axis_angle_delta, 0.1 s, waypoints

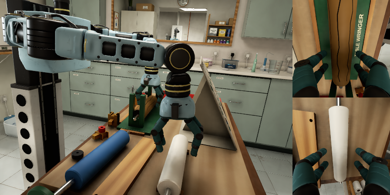R 632 -320 86, 11 0 -99, 99 1 11, 68, tips 19 -42 131, 19 42 131, -19 42 131, -19 -42 131. L 456 51 69, 0 0 -100, -100 -1 0, 68, tips 18 42 131, 19 -42 131, -19 -42 131, -19 42 131. Base. Camera 666 -779 340, -25 93 -28, 96 28 6

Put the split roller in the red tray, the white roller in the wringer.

right position: -0.1 0.1 -1.5; gripper: 6.8; thumb: 0.0 -0.1 0.0; index: 0.0 0.0 0.0; middle: 0.0 0.1 0.0; ring: 0.0 0.0 0.0
left position: 0.1 0.0 0.1; rotation: -0.96 -0.29 0.04 0.5; gripper: 6.7; thumb: 0.0 0.0 0.0; index: 0.0 0.0 0.0; ring: 0.0 0.0 0.0
base: 0.0 -0.1 0.0
